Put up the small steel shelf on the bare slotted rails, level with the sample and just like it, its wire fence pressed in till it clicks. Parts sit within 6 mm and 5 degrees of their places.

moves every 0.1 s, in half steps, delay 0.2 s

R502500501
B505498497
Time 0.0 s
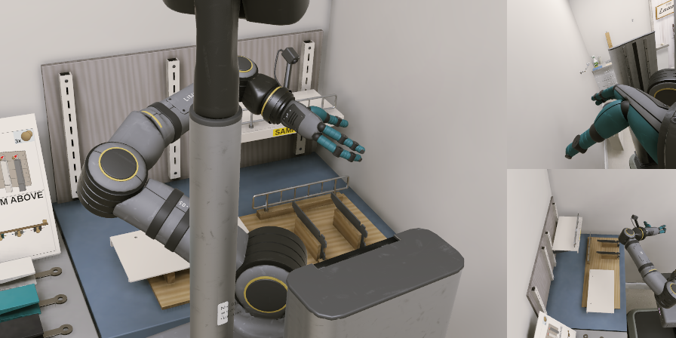C532 R545646513591538512514499401080t513490603i518589604m503590605e454643470

B517492489
B530485479
B540480472
B542480471
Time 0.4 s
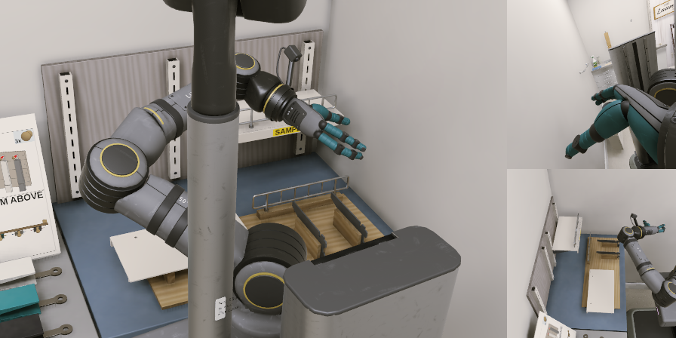C532 R546646517592538511512500401080t513490603i518589604m503590605e454643474

B535483476
B522489485
hold
hold
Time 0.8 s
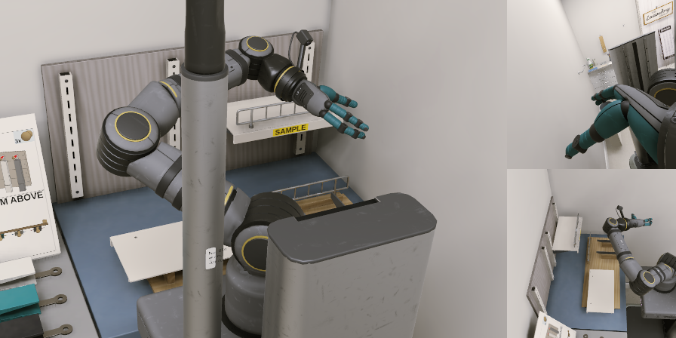C532 R550646534592538503504499400080t513490603i518589604m503590605e456643497

hold
hold
hold
R502500501508482515500t500505501i500495501m500495500
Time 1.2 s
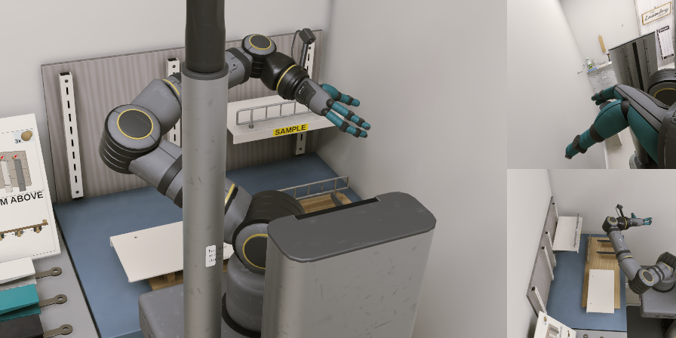C532 R551646534592538503503499400080t513490603i518589604m503590605e456643500

R502502501515462532500t500510501i500490501m500489500
R503504504520446544500t500511501i500487501m500488500
R503508504522440550500t500513500i500488500m500488500
R503512511518438552500t500511500i500489500m500488500
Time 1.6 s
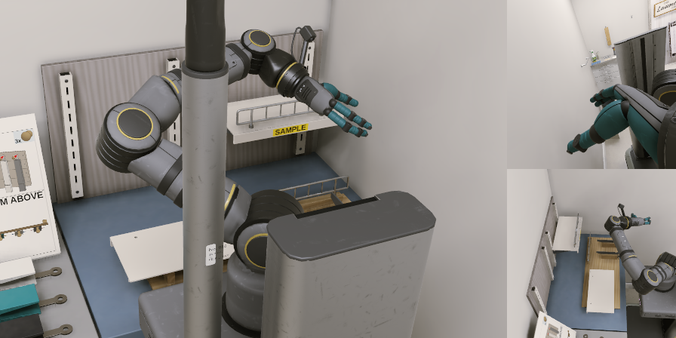C532 R551646534587547515515505401073t513496605i518581606m503582605e456640495

R502518514515438553500t500511500i500489500m500488500
R501524521513438554500t500512500i500489500m500488500
R500528525511438553500t500511499i500495499m500498499
R499534531506438553500t500500499i500498500m500499500
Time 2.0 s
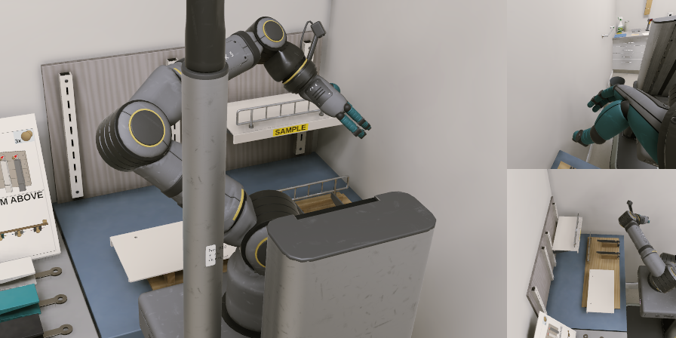C532 R550649537560565547543523413045t513510605i518567606m503568605e461629478

R498540538502436553500t500502500i500499500m500497500
R497548544497436553500t501510498i500491498m500494499
R494556551494436551500t500501500i500498500m500499500
R493564557488434550500t500507499i500495499m500497499
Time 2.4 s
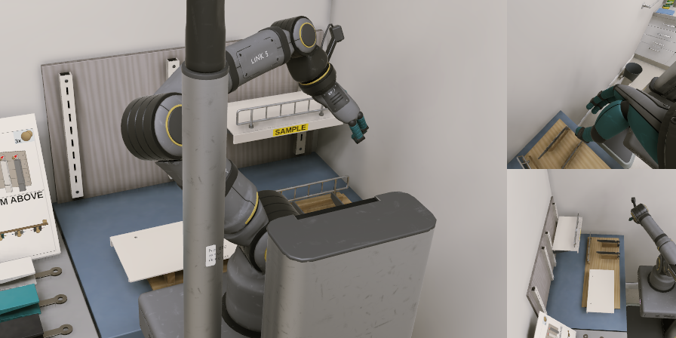C532 R548655542519576563561541432035t513515604i518563605m503564605e473620468

R490572562481434544500t499496501i500504501m500500501
R489582569474434541500t500497501
R486592574469432533500
R483600577463432524500
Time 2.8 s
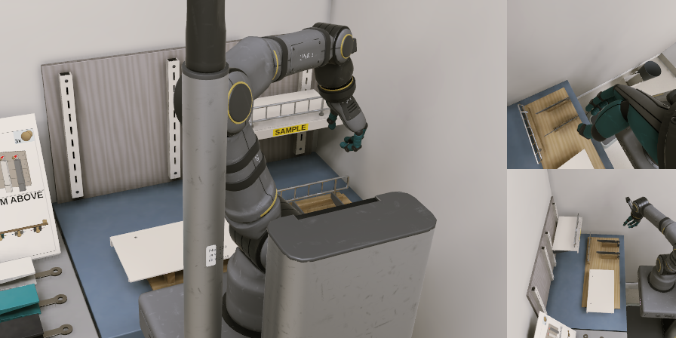C532 R545665551476580555569554452027t513520604i518559605m503561605e490610470

R480606577460432513500
R477608574457432500500
R477610569458432489500
R479606561460432477500
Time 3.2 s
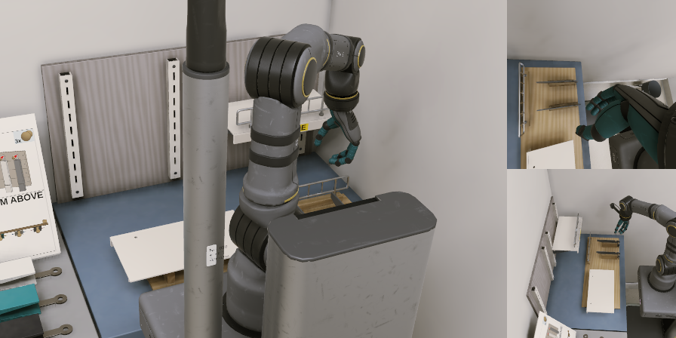C532 R542681561450583523577555468032t513517605i518562605m503561605e512605485

R481604553465432468500
R482598543471434460500e533552596
R484594535476434456500
R485588524480434451500
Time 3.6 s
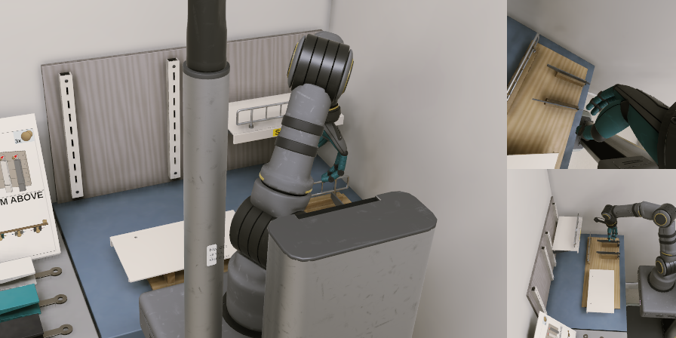C532 R539699569458589485591541489032t513517605i518562605m503561605e528612503

R486584518484436449500
R488578510488436449500
R491570504493442453500
R495548502495458466500
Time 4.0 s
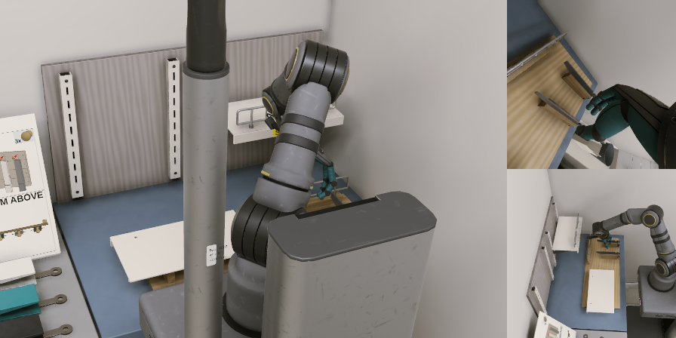C532 R538714572491593464597517520032t513517605i518562605m503561605e529619517

R496524503499476479500
hold
hold
hold
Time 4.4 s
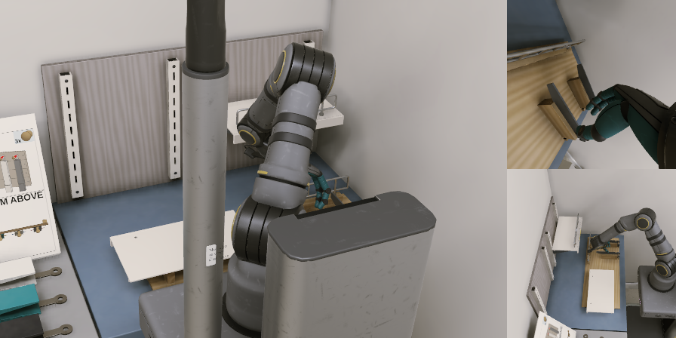C532 R538721573516591462591501541032t513517605i518562605m503561605e525623523

hold
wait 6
R506524492t500503500i500498500m500497500
R511546483t500506500i500495500m500495500
R511558479m500494500e513520518
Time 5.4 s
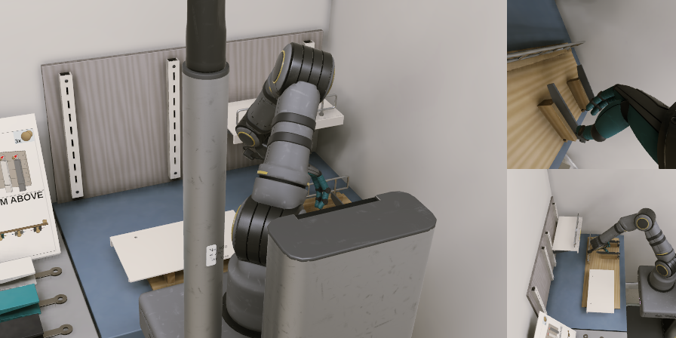C532 R538721573517591463591500541032t513517605i518562605m503561605e524623523

R510552480t500505500i500495500m500494500
R507534486t500504500i500495500m500495500
R504518493t500502500i500497500m500499500
Rt500509497i500494498m500496498
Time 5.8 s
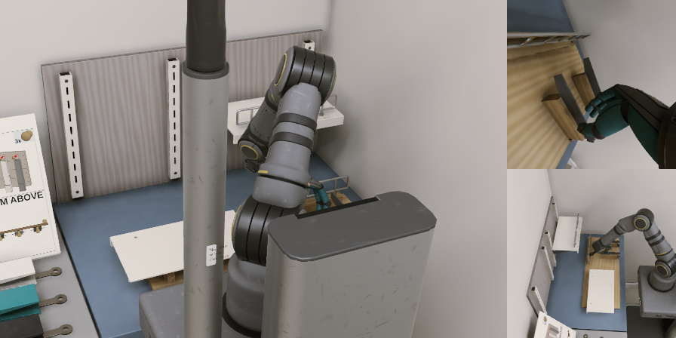C532 R539729570517591463591500541021t513523605i518557605m504555606e526626526

Rt500502500i500498500m500499500
Rt500507498i500495499m500497499
Rt501514495i499490497m500495498
Rt500501501i500498501m500496501
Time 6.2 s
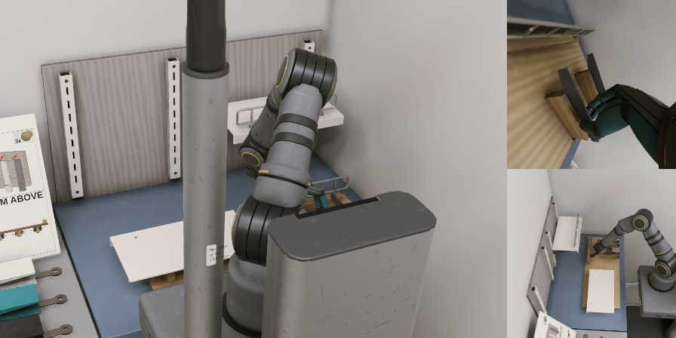C532 R540731569517591463591500541010t513529603i518551604m504551605e526627526

Rt499496502i500499501m500497501
Rt499492502i501505501m500498501
Rm500495500
Rm500495500
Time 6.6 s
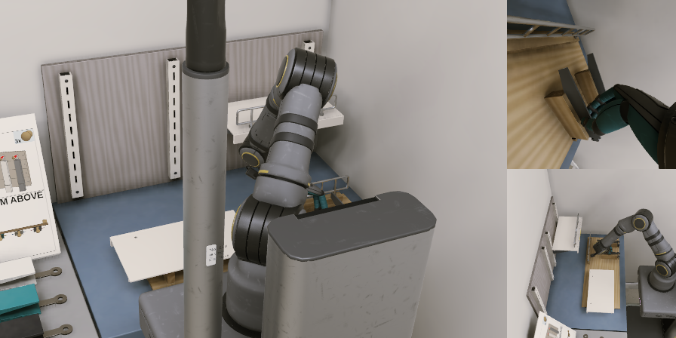C532 R540731569517591463591500541004t513531604i517548605m503548605e526627526

Rt501502500i500499500m500501500
Rt501507499i499496500m500500499
Rt501511497i499493498m500499498
Rt501511497i500494498m500497498
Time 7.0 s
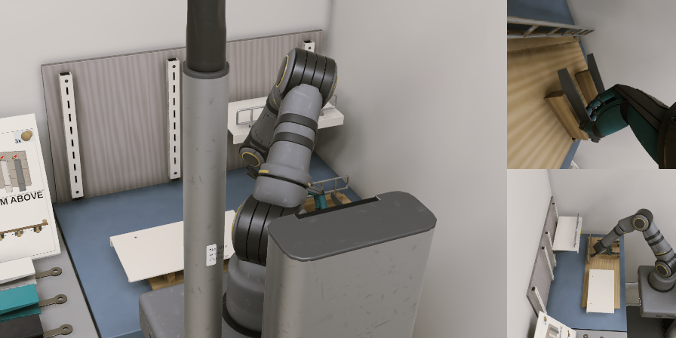C532 R540731569517591463591500541008t512527604i518551605m503545606e526627526

Ri500495498
Rm500496498
hold
hold
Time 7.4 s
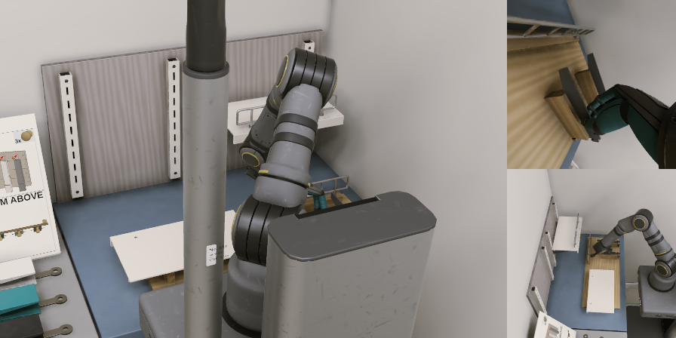C532 R540731569517591463591500541000t513533603i518545604m503545605e526627526

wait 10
R500478500
R500456500
R500434500
R500424500
R501424503
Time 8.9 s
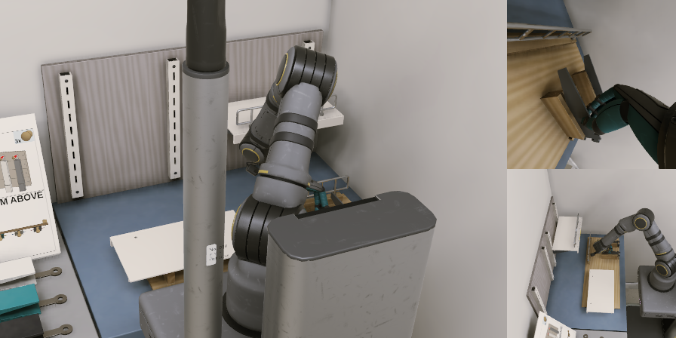C532 R540728569517591463591500541000t513533603i517545604m503545605e526625525

R502432501
R500454500499500502500
hold
hold
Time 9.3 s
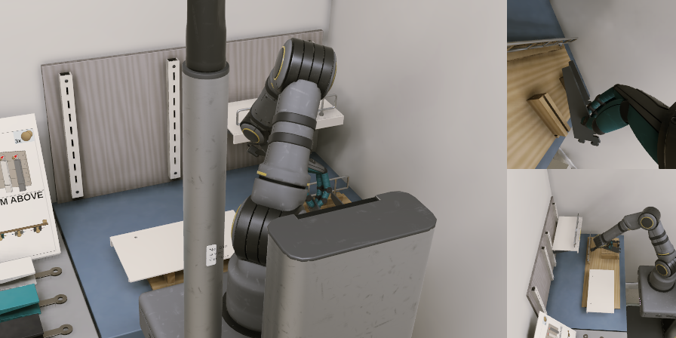C532 R540716569517591463591500541000t513533603i517546604m503544604e524619518

hold
hold
R459490506500476500500
R416482510500452500500
